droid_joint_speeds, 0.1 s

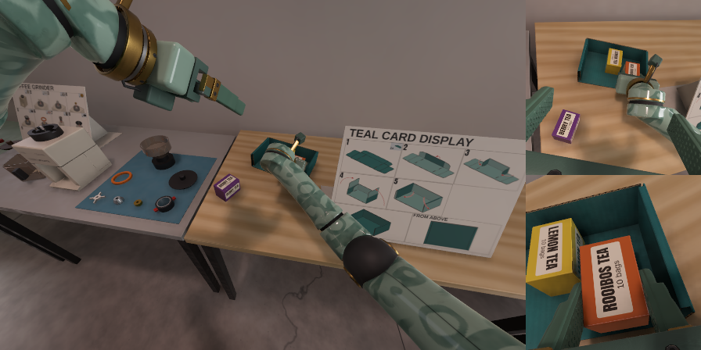R joints 63 -11 -44 61 13 -99 -87, 705 -29 57, 72 -28 -64, -36 -93 1, 49. L joints 107 50 -55 130 110 -107 -92, 496 151 360, 71 -32 -63, -40 -92 1, 110. Torso joints 237. Base. Head 9 43. Camera 193 12 476, 72 11 -68, 15 -99 0

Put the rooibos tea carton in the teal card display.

[0.06, 0.01, -0.06, -0.22, -0.04, 0.22, -0.01, 0.58, 0.00, 0.00, 0.00, 0.00, 0.00, 0.00, 0.00, 0.00, 0.000, 0.000, 0.000, 0.00, 0.00, 0.00]
